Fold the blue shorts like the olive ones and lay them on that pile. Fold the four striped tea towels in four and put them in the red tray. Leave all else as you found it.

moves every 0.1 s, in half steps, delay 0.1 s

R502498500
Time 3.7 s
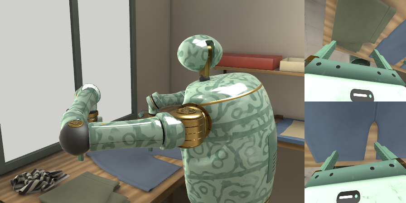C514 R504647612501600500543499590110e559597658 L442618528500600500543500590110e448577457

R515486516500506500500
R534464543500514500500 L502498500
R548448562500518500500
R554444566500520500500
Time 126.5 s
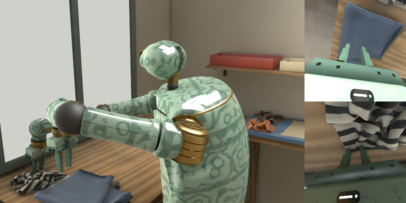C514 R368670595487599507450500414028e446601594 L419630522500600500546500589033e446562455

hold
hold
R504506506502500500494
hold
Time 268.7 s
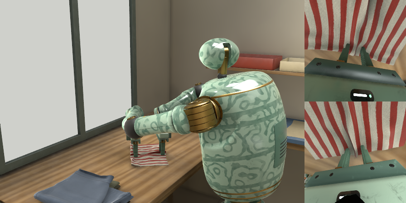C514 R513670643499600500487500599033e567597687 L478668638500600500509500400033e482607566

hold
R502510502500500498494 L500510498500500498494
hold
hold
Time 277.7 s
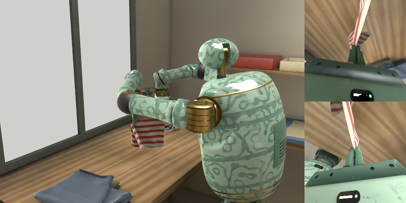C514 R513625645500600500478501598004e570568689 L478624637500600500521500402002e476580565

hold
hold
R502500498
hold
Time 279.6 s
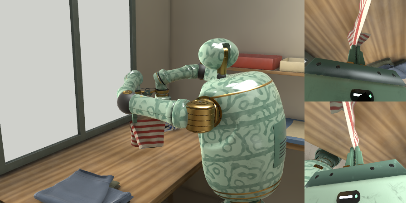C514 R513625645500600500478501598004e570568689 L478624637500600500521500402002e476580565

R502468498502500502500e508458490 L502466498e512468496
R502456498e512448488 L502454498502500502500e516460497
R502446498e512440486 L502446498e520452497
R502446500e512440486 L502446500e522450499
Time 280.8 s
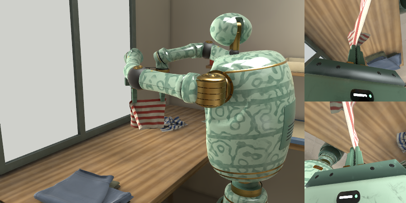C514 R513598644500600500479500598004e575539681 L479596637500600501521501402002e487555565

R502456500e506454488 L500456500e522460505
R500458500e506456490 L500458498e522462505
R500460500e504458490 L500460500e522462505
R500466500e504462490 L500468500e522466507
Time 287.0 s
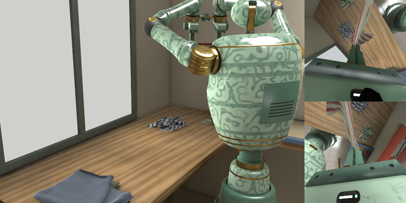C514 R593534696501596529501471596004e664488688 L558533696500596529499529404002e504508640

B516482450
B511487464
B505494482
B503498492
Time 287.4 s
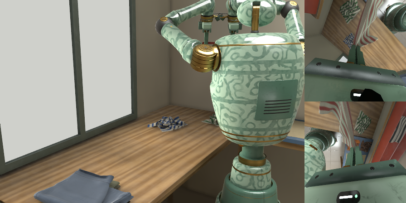C514 R614534707505596528515471595004e682488688 L579533712504596528485529405002e517508665

B506498489
B510495477
B515493465
B519491456
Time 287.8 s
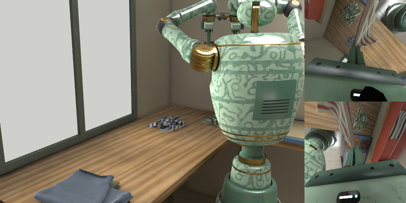C514 R618534708507596529519471594004e687488688 L583532715506596529481530406002e520508672

B522489449
B524488445
B525488443
B524489445
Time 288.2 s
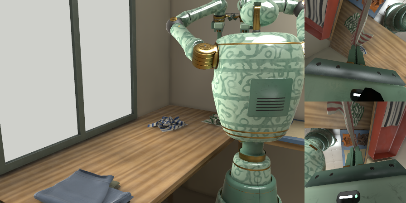C514 R636534717511596527533471590004e701488687 L603532729510596527468529410002e534508695

B522489448
B520490454
B517492461
L500498498 B512495471
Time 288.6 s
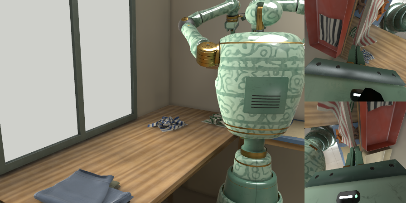C514 R656534724514596525546471584004e715488683 L625532741514596525454529416002e551508717

B507497483
hold
hold
hold
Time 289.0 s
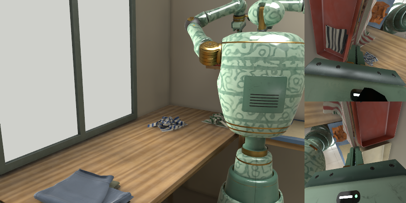C514 R664534725516596524551471581004e721488682 L634532744515596525449529419002e559508724

hold
hold
hold
hold
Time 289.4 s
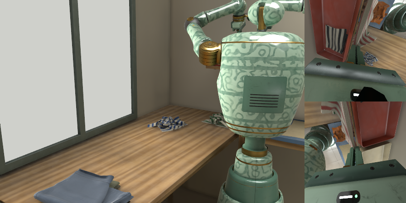C514 R664534725516596524551471581004e720488682 L634532744515596525450529419002e559508724

hold
hold
hold
hold
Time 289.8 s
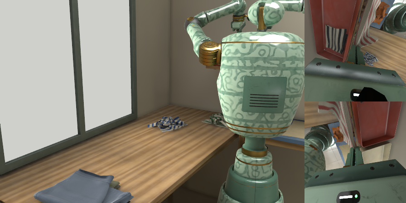C514 R664534725516596524551471581004e720488682 L634532744515596525450529419002e559508724

hold
hold
hold
hold
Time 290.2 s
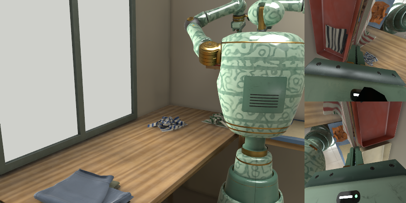C514 R664534725516596524551471581004e720488682 L634532744515596525450529419002e559508724

hold
hold
hold
hold
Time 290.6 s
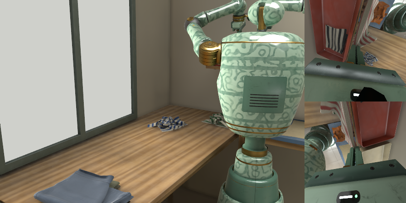C514 R664534725516596524551471581004e720488682 L634532744515596525450529419002e559508724

hold
hold
hold
hold
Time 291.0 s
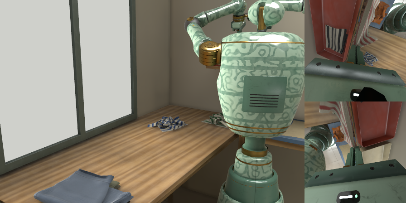C514 R664534725516596524551471581004e720488682 L634532744515596525450529419002e559508724

hold
hold
hold
hold
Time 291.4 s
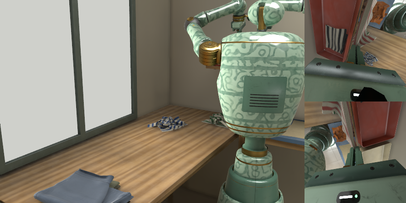C514 R664534725516596524551471581004e720488682 L634532744515596525450529419002e559508724

hold
hold
hold
hold
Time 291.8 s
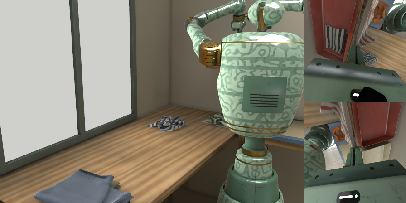C514 R664534725516596524551471581004e720488682 L634532744515596525450529419002e559508724

R515504516 L515504518
R529508533502502500500 L531508535502502500500
R540512545 L540512545
R542512545 L540512545
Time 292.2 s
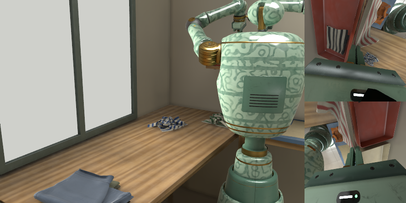C514 R667535728516596524551471581004e722490683 L637533747515596525449529419002e562510725

R537510541504500498500 L538510543504502498500
R535508539504502498500 L536510543
R535508541 L536510543504502498500
R538510543502502500500 L538510545
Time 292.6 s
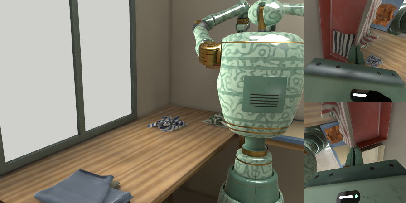C514 R675537737517595526551469580004e726495685 L645536757516595525448530420002e572513728

R538510543 L540510545504502498500
R535512541504502498500 L538512543
R529520537 L531520539504500498500
R523530535504500498500 L525530535504500498500
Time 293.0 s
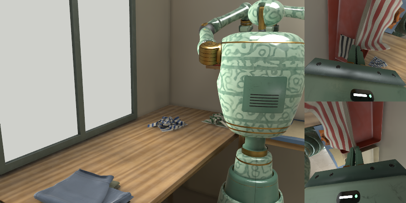C514 R683540747518595526552468579004e728500687 L653538766517595526448531421002e582517728

R521536533 L521536533504500498500
R521536533504500498500 L521538533504500498500
R523536533 L523536533504500498500
R521534529 L521534529504500498500
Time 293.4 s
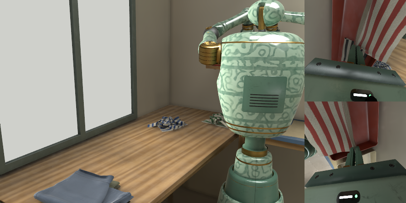C514 R688547754519594528552466579004e730507690 L658546774518594528448533421002e588523729

R513520518502500500500 L513520518
R504506506 L504506506
hold
hold
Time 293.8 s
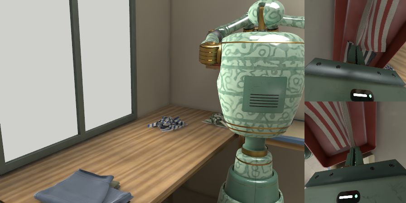C514 R691552759519594529552465578004e731511692 L661551778519594529448535422002e591526729

hold
hold
R504512506 L504512508
R508526512 L508526514
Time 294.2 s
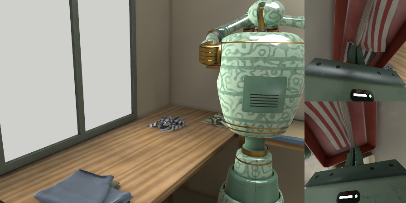C514 R691552758519594529552465578004e731511692 L661551778519594529449535422002e591526729

R513534518 L513534518
R513532520 L513532518
R511530518 L511530518
R511530516 L511532516
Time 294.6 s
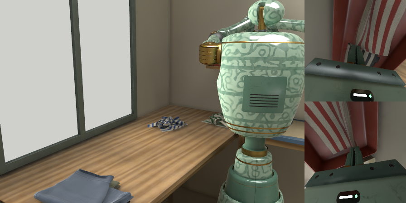C514 R693558762519594529552465578004e732515693 L664557781519594529449535422002e595529728

R508534514 L510536514
R508538514 L508536514
R508538512 L508540512
R506534510 L506536510
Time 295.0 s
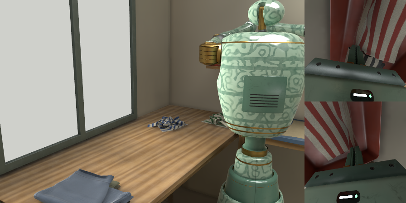C514 R695566765519594529552465578004e732520695 L666564785519594529449535422002e599533728

R504522506 L504522506
hold
hold
hold
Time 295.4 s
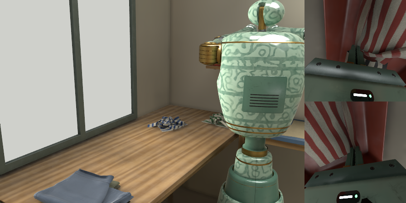C514 R696571767519594529552465578004e733524696 L667569786519594529449535422002e600535727

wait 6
L498502500
hold
R500502500500500500510 L498502502500500500510
R502500500500500498507 L500500502502500500509
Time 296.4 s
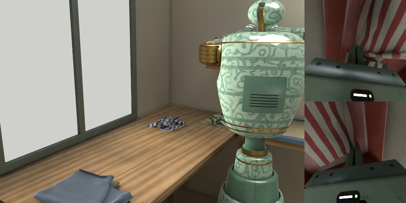C514 R696571767519594529552465578010e733524696 L667569786519594529449535422002e600535727

R502498502502500498508 L502496502502500500515
R500494502 L502494502
R502494502502500500511 L504494502502500500520
R502494502 L504494502
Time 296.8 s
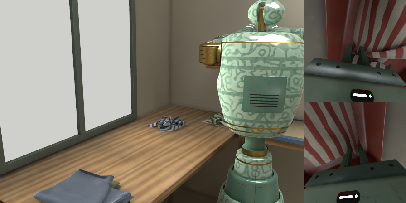C514 R697570767520593530551464578033e733524696 L667569787519593530449536422032e600535727

R502494502 L502494504502500498500
R500482502 L500482502
R498470498502500498503 L500470498500500500504
R498462496 L500462496500500500500
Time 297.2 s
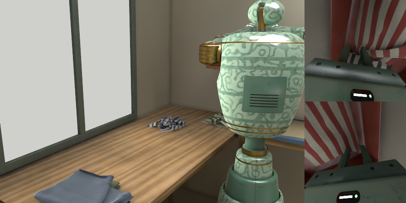C514 R697568768520593531551463578037e732523696 L667566788520593531449537422037e601534727

R496460494500500500500 L496460494
R481448481 L481448481500500500500
R463436463498500502500 L463436465498500500500
R452426454 L450426456498500502500
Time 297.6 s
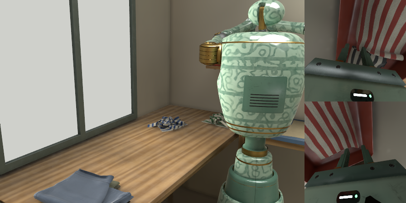C514 R695558765520593531551463578037e731518695 L665557785520593531449537422037e600530727

R450424452496500500503 L448424450496500502503
R450428452 L450426452
R454432456496500502500 L452430456496500502500
R469454471 L467454471
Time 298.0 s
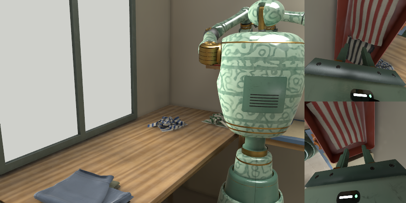C514 R684543756519594529551465578040e727506692 L655541775519593530449535422040e587523729

R490482488 L488482486
hold
hold
hold
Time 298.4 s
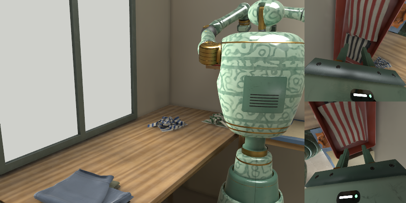C514 R682539753519594528552466579040e724501690 L652537773519594529448534421040e584520729

R498498496
hold
hold
hold
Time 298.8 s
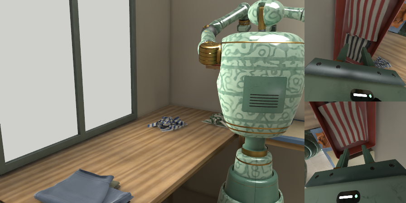C514 R682539753519594528551466579040e724501690 L652537773519594529448534421040e584519729

hold
B497502508
B491504522
B483507539
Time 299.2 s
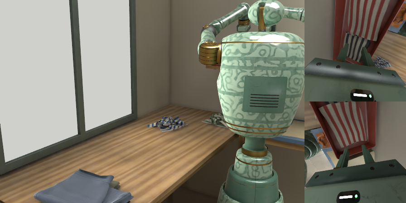C514 R680539754518594529550466579040e724501691 L650538773518594529449534421040e583519728

B477510553
B473511564
B471512569
B471512569
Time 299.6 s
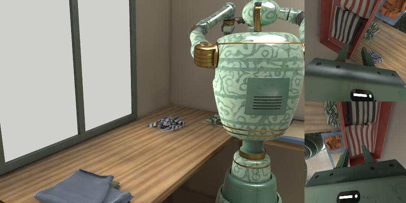C514 R652539751513594531537466587040e708501696 L620537765513594531463534414040e564519712

L502498498 B473511564
B477509555
B482508542
B489505527
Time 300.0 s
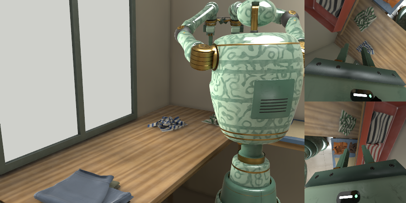C514 R624539743508594533521466592040e688501699 L589537751508594533479534408040e543519688

R502500502 B495503512
B496504513
B492509526
B487514543
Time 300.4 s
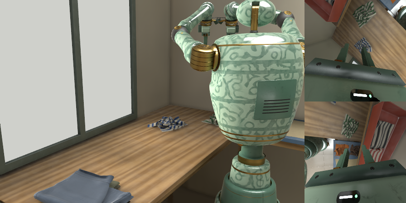C514 R617539741506594533516466593040e681501699 L582538747505594533484534407040e537519680

B482519557
B479521566
B477522570
B478522568
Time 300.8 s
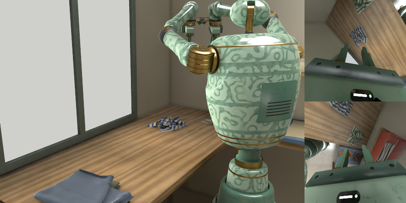C514 R586539728500594534500466594040e660501699 L551537728500594534500534406040e521519658

B480520563
B483517553
B487513540
B493508523
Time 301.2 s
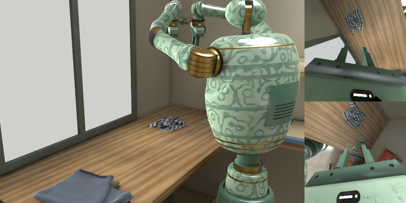C514 R560539711494594534483466593040e636501695 L525537705494594534516534408040e507519629

B497504511
B498506514
B496512529
B493519546
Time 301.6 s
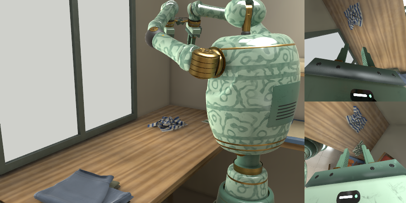C514 R553539707492594533479466592040e629501693 L519537699492594533521534408040e503519620

B490524559
B489528567
B488529570
B488528569
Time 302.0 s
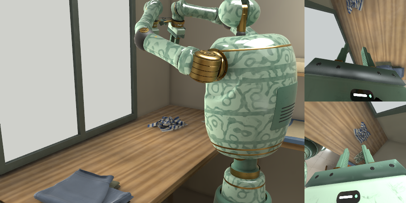C514 R525539685487594531463466586040e605501687 L493537671486594531537534414040e493519594

B489525562
B492521552
B494516538
B497509521
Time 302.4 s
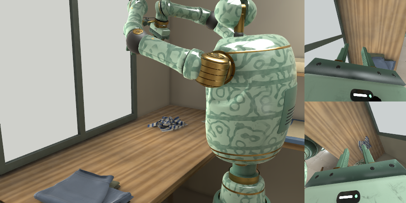C514 R503539659482594529449466579040e580501675 L474537640481594529551534421040e487519563

hold
hold
hold
hold
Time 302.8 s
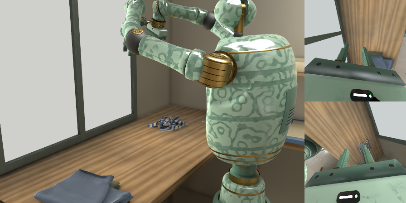C514 R501539657481594528447466578040e575501672 L472537637481594528553534422040e486519557

hold
hold
hold
hold
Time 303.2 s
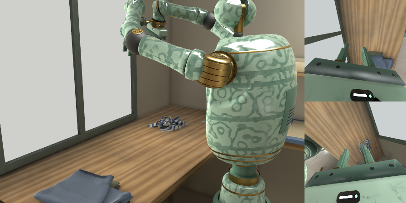C514 R501539656481594528447466578040e575501672 L472537636481594528553534422040e486519557

hold
hold
R500502500 L500502500
R500512500e500508500 L500512500e496510500
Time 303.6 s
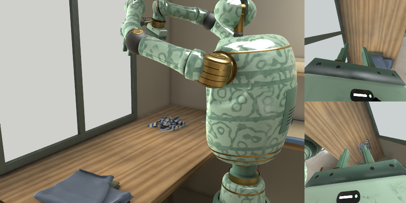C514 R501539656481594528447466578040e575501672 L472537636481594528553534422040e486519557

R500526500e500518502 L500526500e492522498
R498540500e498530504 L498540500e488536498
R498548502e496536508 L498548502e486542498
R500556500500500498500e496540510 L500554500500500498500e484546497
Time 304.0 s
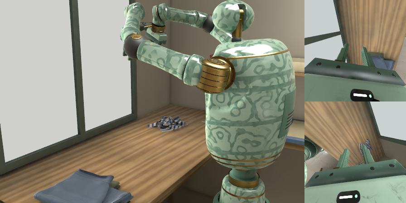C514 R501546657481594528447466578040e575505672 L471544637481594528553534422040e485524556

R502544500e496536508 L500544500e486538496
R502538500e496534508 L500540498e486536498
R500536500e498532508 L502536498e488534500
R500536500e498532506 L502536500e488534500
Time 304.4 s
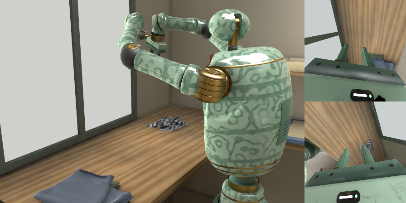C514 R501556657482594528447466578040e574513674 L471554637481594528553534422040e481533556

R502542498e496536508 L500542500e486538500
R502540500e496536508 L500540500e486536498
R500540500e496536508 L502538500e486534498
R502540498e496536508 L502540498e484536499
